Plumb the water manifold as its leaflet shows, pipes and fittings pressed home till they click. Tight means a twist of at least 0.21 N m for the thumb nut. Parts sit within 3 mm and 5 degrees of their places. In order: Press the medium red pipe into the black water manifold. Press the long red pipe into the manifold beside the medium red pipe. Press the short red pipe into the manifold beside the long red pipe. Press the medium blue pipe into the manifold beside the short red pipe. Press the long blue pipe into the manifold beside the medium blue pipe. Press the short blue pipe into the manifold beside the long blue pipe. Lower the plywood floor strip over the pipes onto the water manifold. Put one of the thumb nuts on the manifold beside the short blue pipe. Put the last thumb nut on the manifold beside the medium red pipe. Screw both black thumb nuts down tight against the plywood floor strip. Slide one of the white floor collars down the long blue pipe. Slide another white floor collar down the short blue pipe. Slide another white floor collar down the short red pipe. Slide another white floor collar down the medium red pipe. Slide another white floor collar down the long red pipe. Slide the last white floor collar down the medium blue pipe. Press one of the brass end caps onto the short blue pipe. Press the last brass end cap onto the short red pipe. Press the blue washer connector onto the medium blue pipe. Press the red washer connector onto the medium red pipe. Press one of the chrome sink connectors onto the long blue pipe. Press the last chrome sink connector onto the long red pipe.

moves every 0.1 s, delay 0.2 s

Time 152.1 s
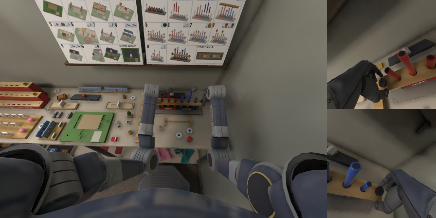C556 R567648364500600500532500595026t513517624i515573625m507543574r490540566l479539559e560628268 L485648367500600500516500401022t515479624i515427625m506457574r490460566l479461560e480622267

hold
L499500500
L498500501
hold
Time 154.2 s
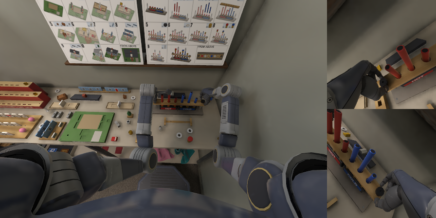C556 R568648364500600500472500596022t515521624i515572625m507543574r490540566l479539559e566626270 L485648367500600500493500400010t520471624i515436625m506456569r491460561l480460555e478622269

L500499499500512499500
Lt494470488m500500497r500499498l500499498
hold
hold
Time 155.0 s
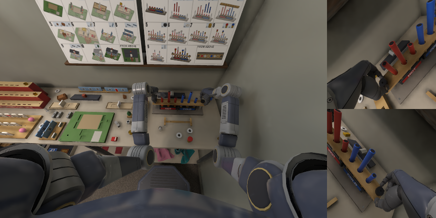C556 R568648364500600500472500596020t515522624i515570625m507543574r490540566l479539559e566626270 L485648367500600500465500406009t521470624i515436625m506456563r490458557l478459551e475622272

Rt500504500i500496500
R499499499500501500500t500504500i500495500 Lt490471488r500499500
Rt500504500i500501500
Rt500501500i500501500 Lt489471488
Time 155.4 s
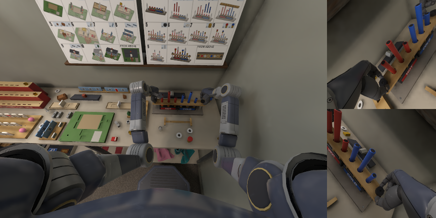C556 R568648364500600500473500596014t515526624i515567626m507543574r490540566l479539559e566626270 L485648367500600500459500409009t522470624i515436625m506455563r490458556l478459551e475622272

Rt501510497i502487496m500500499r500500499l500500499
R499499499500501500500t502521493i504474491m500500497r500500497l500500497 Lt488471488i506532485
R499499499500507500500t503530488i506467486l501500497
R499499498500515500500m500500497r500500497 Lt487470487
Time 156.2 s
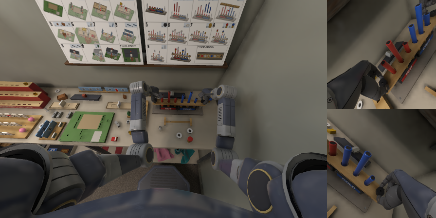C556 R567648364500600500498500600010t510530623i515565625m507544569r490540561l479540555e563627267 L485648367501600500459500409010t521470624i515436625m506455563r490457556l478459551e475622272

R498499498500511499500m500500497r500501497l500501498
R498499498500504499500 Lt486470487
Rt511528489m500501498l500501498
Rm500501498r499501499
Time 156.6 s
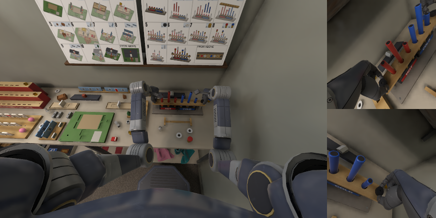C556 R567648364501600500515500599009t510530623i515565625m507544565r490541558l479541552e561628267 L485648367500600500459500409010t520471624i515436625m506455563r490457556l478459551e475622272

R498499499500502500500 Lt494476492i504526490
R497499499500509500500t513529488i506470487r500501499 Lt501491498i501509498
R496499499500514500500 Lt506500500i500499500
R496499499500510500500 Lt505501500i500498500
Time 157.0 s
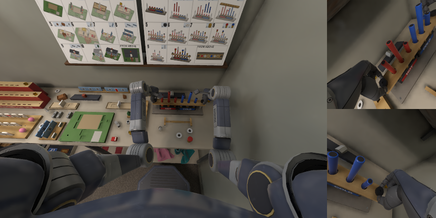C556 R568648364501600500521500598009t510530623i515564625m507545563r490542557l478541551e561628267 L485648367500600500459500409012t515472624i515436625m506455562r490457556l478459551e475622272

R496499499500504500500 Lt503502500i500497500
Rt516529488r499501499 Lt501503500i500497500
Lt498506500i500494500m500501505r500501502l500501501
Lt497504500i500496500m500501506r500502506l501502505
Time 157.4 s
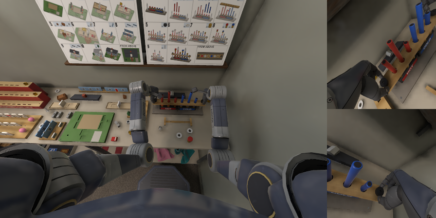C556 R568648364501600500530499596009t508530623i515564625m507545563r490542556l478541551e560628267 L485648368500600500459500409016t519475625i515432626m506455563r490457556l478459551e475622272

Rt517530488i505471488 Lt497502500m500500506r500501505l500501504
Lt498500500m500500506l500501503
Rt518530487 Lm500500505r500500502l500500502
Lt499500500m500500502r500500502
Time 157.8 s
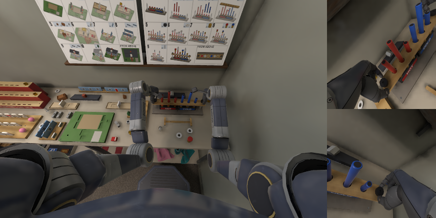C556 R568648364501600500530499595009t509530623i518564625m507545563r489543556l478541551e560628267 L485648368500600500459500409022t516479625i515428626m506456570r490459562l478460556e475622272

R495499499t517530487i502470486 L497500499m500500502r500500502l501500502
Lr500500502
Ll500500502
Rt518530487i503471487 Lr500501501
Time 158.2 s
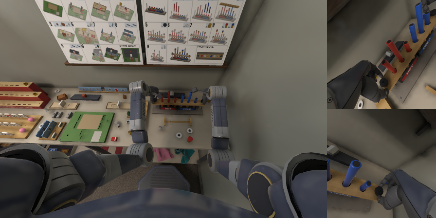C556 R568648364501600500530499595009t510530623i518564625m507545563r489543556l478541551e560628267 L484648368500600500459500409022t515479625i515428626m507456574r490459564l479461558e475622272

L499499499r500501501l500500501
Rt510516495i501484495 L499497499t500503500i500497500r500501501
Rt500501500i502499500 L499493499
Rt500499500i502501500 L499490499
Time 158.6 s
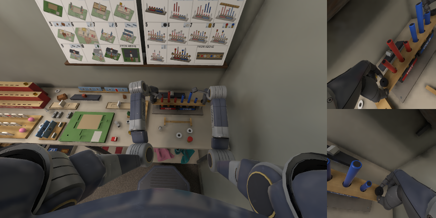C556 R568648364501600500530499596010t510530623i515564625m507545563r489543556l478541551e560628267 L484647367500600500459500409022t515479625i515427626m507456574r490460566l478461559e475622273

Rt501498500i502502500 L498488499
Rt502497500i501503500 L499488499
Rt503493500i501506500m500499503r500499502l500499502 L500491499
Rt503494501i499507500m500500506r501497503l501497503 L500495499
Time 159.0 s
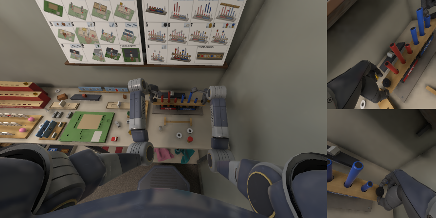C556 R567648364501600500530500595015t510527623i517568625m507545563r489543556l478541551e560628267 L484643368500600500459500409026t515482625i515425626m507456574r490460566l478461559e476621274

Rt503496501i498503500m500499507r500498506l501498505
Rt503499501i498499500m499500506r500499504
Rt502500500m499500505l500500502
Rr500500502l500500502
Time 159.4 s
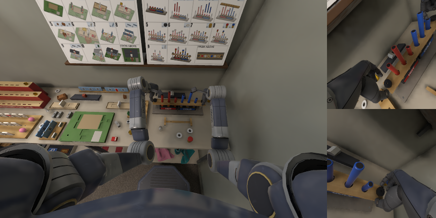C556 R567648364501600500530500595023t514521624i516573626m507543571r490540561l479539556e560628267 L484642368500600500459500409026t515482625i515425626m507456574r490460566l478461559e476620274

Rm500500502r500500502
Rr500500502l501500502
Rr500500502l501500502 L500500499
Rr500500502
Rr500500502
hold
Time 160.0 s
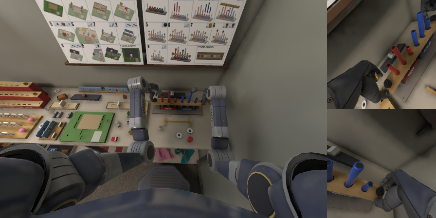C556 R567648364501600500530500595022t515521624i516572626m506543574r490540566l479539559e560628267 L485642368500600500459500409026t515482625i515425626m507456574r490460566l478461559e476620274

hold
R499499499500488500500
R499499499500475500500
R500498499500470500500
R501499499500472500500
R501499499500483500500
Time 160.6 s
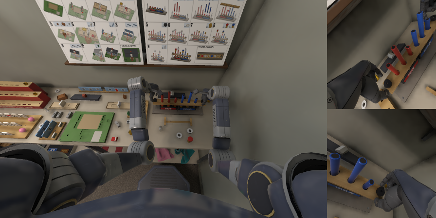C556 R567648364501600500506500600022t515521624i516572626m506543574r490540566l479539559e563627268 L485642368500600500459500409026t515482625i515425626m507456574r490460566l478461559e477621274

R501499499
R501500498
hold
hold
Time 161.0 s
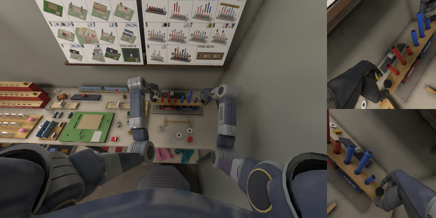C556 R568648364501600500485500599022t515521624i516572626m506543574r490540566l479539559e564627268 L485642368500600500459500409026t515482625i515425626m507456574r490460566l478461559e476620274

hold
R499499500500500501500t500505500i499495500
R498499500
Ri500494500
Rt500504500i500494500
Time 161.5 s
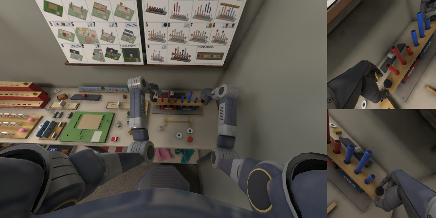C556 R568648364500600500485500599018t515524624i515570626m506543574r490540566l479539559e564627269 L485642368500600500459500409026t515482625i515425626m507456574r490460566l478461559e476620274

Rt500504500i500494500
Rt500501500i500499499
Rt501511497i502486496m500500499r500500499
Rt502523493i504475491m500500497r500500497l500500498
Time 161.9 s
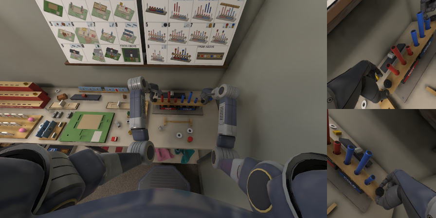C556 R567648364500600500485500599012t515527624i515566626m506544574r490540566l479539559e564627269 L485642368500600500459500409026t515482625i515425626m507456574r490460566l478461559e476620274

Rt504531488i506467486l501500497
R500499498500501500500m500500497r500500497
R500499498500508500500t504531487m500500497r500500497l501501497
R499499498500515500500i506468485m500500497r500500497
R499499499500518500500m500500497r500500497l500500498
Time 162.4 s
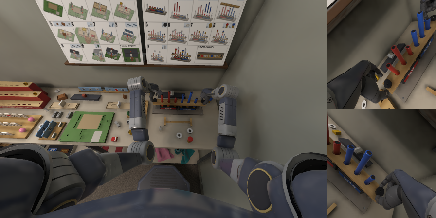C556 R568648364500600500490500599010t514529624i516564626m506544570r490540562l479539556e564627268 L485642367500600500459500409026t515482625i515425626m507456574r490460566l478461559e476620274

R500499499500519500500t507530488m500500497r500501497l500500498
R500499499500520500500 L500499499
R501499498500518499500t512531488m500500497r500501498l500501498
R501499498500512499500
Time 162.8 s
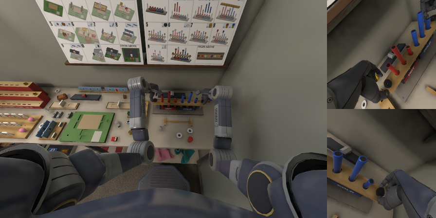C556 R567648364499600500518500598010t508529623i516564625m506544566r490541558l479540553e561628267 L485642367500600500459500409026t515482625i515425626m507456574r490460566l478461559e477620274

Rt512531487i505469486m500501498r500501498l500501499
hold
hold
R503499498500509500500t512531487m500500499r499501499l500501499
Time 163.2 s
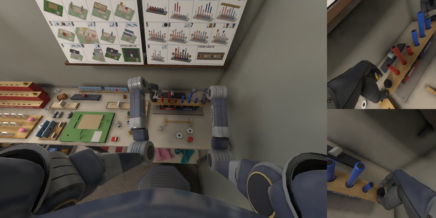C556 R567648364500600500527500596010t511529623i517563625m506545564r490542557l478541552e560628267 L485642367500600500459500409026t515482625i515425626m507456574r490460566l478461559e477620274

R503499498500515500500
R503499498499511500500
R501499498
R501499498500502499500t513531487
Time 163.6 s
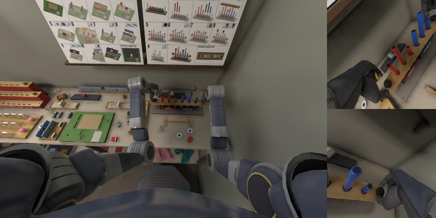C556 R567648364499600500540500592010t511529624i517564625m506545563r490543556l478542551e559628268 L485642367500600500459500409026t515482625i515425626m507456574r490460566l478461559e477620274

hold
hold
R501499498499509500500
R501499498499515500500t514532487
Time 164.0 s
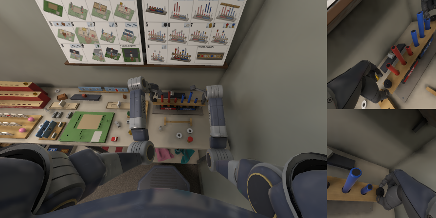C556 R567648364500600501541499591010t511529624i517564625m506545563r490543556l478542551e559628268 L485642367500600500459500409026t515482625i515425626m507456574r490460566l478461559e477620274

R501499498500511500500
R501499498500505500500
Rt516532486
hold
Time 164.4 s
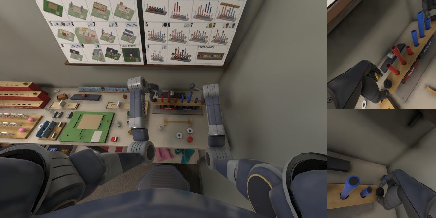C556 R568648364500600500553500585010t511529624i518564625m506545563r490543556l478542551e558627269 L485642367500600500459500409026t515482625i515425626m507456574r490460566l478461559e477620274

R500499498500502500500
R500499498500509500500
R500499498499515500500t518532486
R500499498499512500500
hold
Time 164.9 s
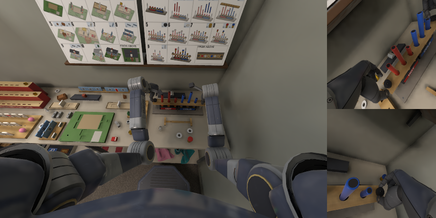C556 R567648364500600501558500582010t511529624i518564625m506545563r490543556l478542551e558627270 L485642367500600500459500409026t515482625i515425626m507456574r490460566l478461559e476620274

hold
R499499498500509500500
R499499498500516500500t519533485
R499499498500512500500
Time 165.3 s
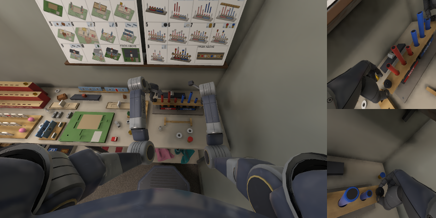C556 R568648364500600500566500575010t512529624i518564625m506545563r490543556l478542551e557626272 L485642367500600500459500409026t515482625i515425626m507456574r490460566l478461559e476620274

Rt508528488i504469486
Rt489505499
Rt488496504
Rt491496503i505477488
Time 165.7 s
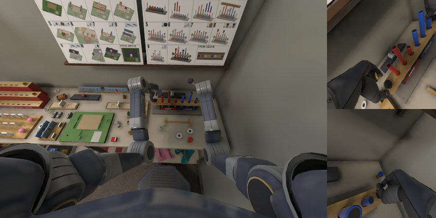C556 R568648365500600501576499565000t529559611i516556624m506545562r490543556l478542551e556625272 L485642367500600499459500409026t515482625i515425626m507456574r490460566l478461559e476620272

Rt493494503i504479489m500500501r500500501l500500501
Rt492484508i502491496m500501503r500499502l501498502
Rt490470511i499508501m500499509r500498506l500499504
Rt490468510i498514501m500499506r501497506l501499505
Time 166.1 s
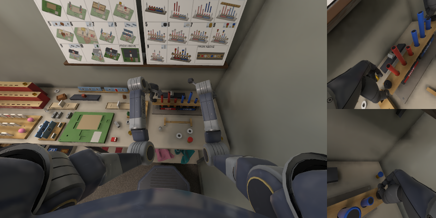C556 R568648365500600501576499565000t526557613i517557624m506545563r490542556l478542551e556625272 L485642366500600500459500409026t515482625i515425626m507456574r490460566l478461559e476621272

Rt488463510i498514501m500500504r500499507l500499504
Rt488462508m500500502l500500502
Rt490465505i500502500m500500502r500500502l500500502
R499510499t491468503m500500502r500500501
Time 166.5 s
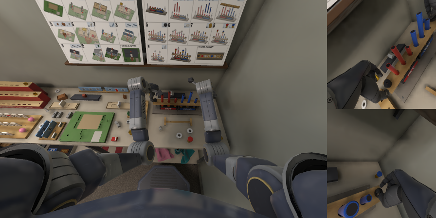C556 R568645365500600502576498565006t519537620i515573625m507544570r490540564l478540557e556625275 L485641368500600500459500409026t515482625i515425626m507456574r490460566l478461559e477621275

Rt501500500m500500503
R499498499500500500500t504512500i500499500l501500501
Rt504513500
Rt503504500i500498500l501499501
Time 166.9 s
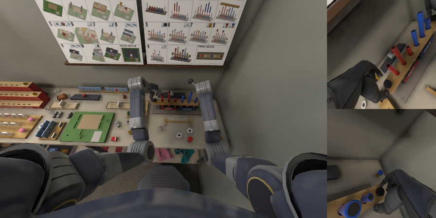C556 R567648364500600500576500565033t512511625i515573625m507544574r490540566l478540558e556625273 L485642367500600500459500409026t515482625i515425626m507456574r490460566l478461559e476620274

Rt502507499i501491499m500500499r500500499l500499500
Rt501508498i501491498m500500497r500500497l500500498
Rt500502500i500502500m499500500r500501500l500500501
Ri499506501r500500501
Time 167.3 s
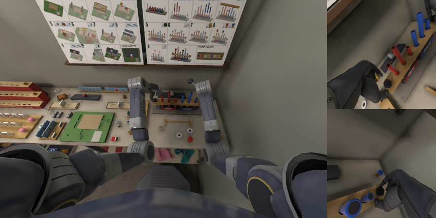C556 R567648364500600500576500565019t515522624i516568625m507544574r490540565l479539559e556625274 L485642368500600500459500409026t515482625i515425626m507456574r490460566l478461559e477620274

Ri499506501m500500502r500500502
Rt500499500i500502500
R500499499
Ri500499500
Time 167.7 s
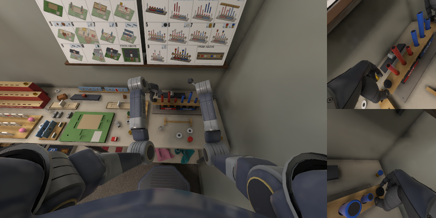C556 R567648364500600500576500565022t515522624i515573625m506544574r490540566l479539560e556625274 L485642368500600500459500409026t515482625i515425626m507456574r490460566l478461559e477620274

hold
R500499499500492500500
R499499499500476500500
R499499498500463500500
R500499498501459500500e514504487
R500499499501459500500
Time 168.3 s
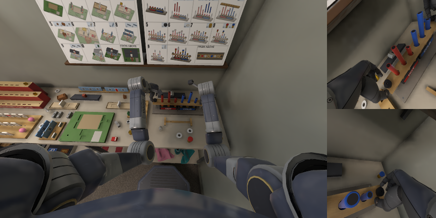C556 R567648364500600499558501582021t515522624i515572626m506544574r490540566l479539560e558627269 L485642368500600500459500409026t515482625i515425626m507456574r490460566l478461559e477620274

R500499499500459500500
R499499499500459501500
R499499500501459501500
R500499499501467500500
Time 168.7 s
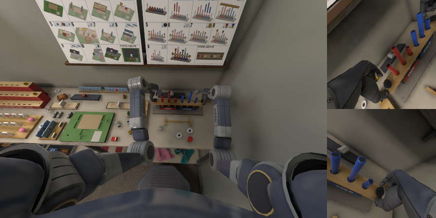C556 R567648364500600499498501600021t515522624i515572626m506544574r490540566l479539560e564627269 L485642368500600500459500409026t515482625i515425626m507456574r490460566l478461559e476620275

R500499498500483500500
R500500498
hold
hold
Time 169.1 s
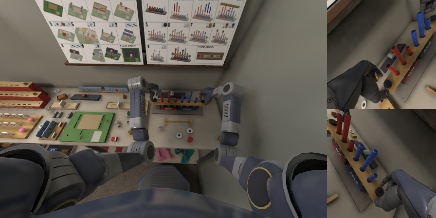C556 R567648364500600500461500592021t515522624i515572626m506544574r490540566l479539560e568625271 L485642368500600500459500409026t515482625i515425626m507456574r490460566l478461559e476620274

Rt500503500i500496500
Rt500504500i500495500
Rt500504500i500495500
Rt500504500i500494500
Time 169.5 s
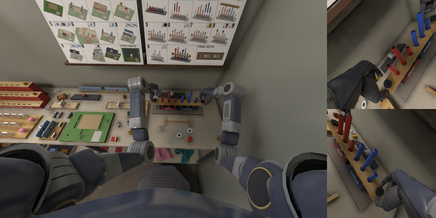C556 R568648364500600500461500592017t515524624i515569626m506544574r490540566l479539560e568625271 L485642368500600500459500409026t515482625i515425626m507456574r490460566l478461559e476620274

Rt500504500i500494500
Rt500499500i500498499
R499499499500501500500t501511497i502487496m500500499r500500499l500500499
Rt502523492i504476491m500500497r500500497l501500497
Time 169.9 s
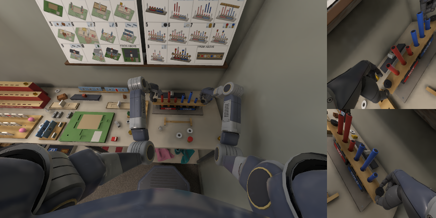C556 R568648364500600500461500592014t515526624i515567626m506544574r490540566l479539560e568625271 L485642368500600500459500409026t515482625i515425626m507456574r490460566l478461559e476620274

Rt503531488i505469487
R500499498501501500500t503527490i504473489m500500497r500500497l501500497
R500499499501507500500t501518494i502481493m500500497r500500497l501500497
R500499499500515500500t501512497i502486496m500500497r500500497
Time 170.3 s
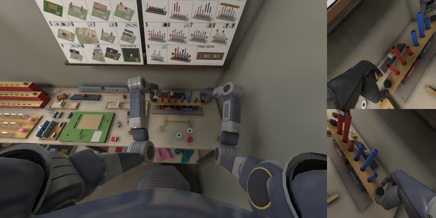C556 R567648364500600500462500593011t516529624i516565625m506544571r490540563l479539557e567625271 L485642368500600500459500409026t515482625i515425626m507456574r490460566l478461559e476620274

R500499499500519500500t502516496i503483495m500500497r500500497l500500498
R500499499500519500500t504519494i503480493m500500497r500500497l500500498
R500499499500519499500t505521493i503478492m500500497l500500498
R500499498500518499500t507523492i503477491m500500497r500501498l500501498
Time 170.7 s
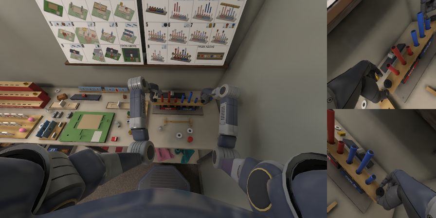C556 R567648364499600500487500599011t512528624i516565625m507544567r490540559l479539554e565627268 L485642368500600500459500409026t515482625i515425626m507456574r490460566l478461559e477620274

R499499498500511500500t508525491i503475490m500500497
R500499499t509528490i503471488m500501498l500501499
Rt510529489i502470487m500501498r499501499l500501499
Rt511529488
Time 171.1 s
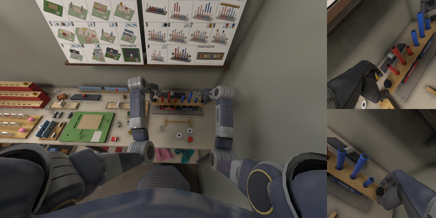C556 R567648364500600500504500600010t511529623i519564625m507544564r491540557l479540552e563628267 L485642367500600500459500409026t515482625i515425626m507456574r490460566l478461559e477620274

R499499498500501500500r500501499l500501499
R499499499500508500500
R499499499500515500500t512529488i502470486r500502499
R498499499500511499500
R499499499t515529488
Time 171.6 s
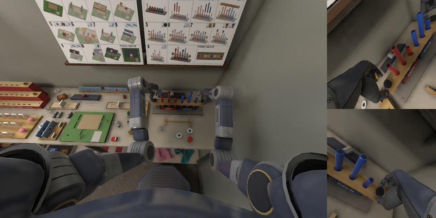C556 R567648364499600501512500599010t510529623i519564625m507545562r490542556l478542551e562628267 L485642368500600500459500409026t515482625i515425626m507456574r490460566l478461559e476620274

hold
Rt517530488i503472487
R500499498500502500500
R500499498500509500500
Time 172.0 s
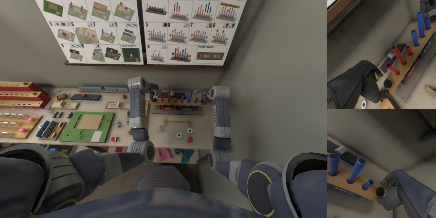C556 R567648364500600501517499598010t509529623i517563625m507545562r490543556l478542551e561628267 L485642368500600500459500409026t515482625i515425626m507456574r490460566l478461559e476620274

R500499498499515500500t519531487i505473488
R500499498500512500500
R501499498
hold
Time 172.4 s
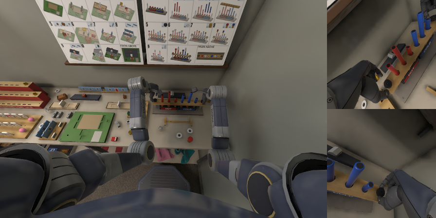C556 R567648364500600501530500595011t508529623i515564625m507545562r490543556l478542551e560628267 L485642367500600500459500409026t515482625i515425626m507456574r490460566l478461559e477620274

Rt520531487i505473489
Rt513524492i503479492
R501499498499502500500t506508498i501493498
R500499498t500499500i499501500
Rt501498500i500502500
Rt501497500i499503500
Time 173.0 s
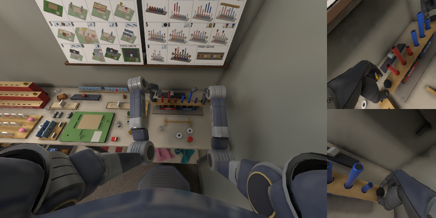C556 R567648365500600500531500595012t508528623i515565625m507545562r490543556l478542551e560628267 L485642367500600500459500409026t515482625i515425626m507456574r490460566l478461559e477620274

Rt501496500i500503500
Rt503491501i500509500m500499505r500498504l500499504
Rt505493501m500499506r500499504l500499503
Ri500504500m500500507r500498507l501498505
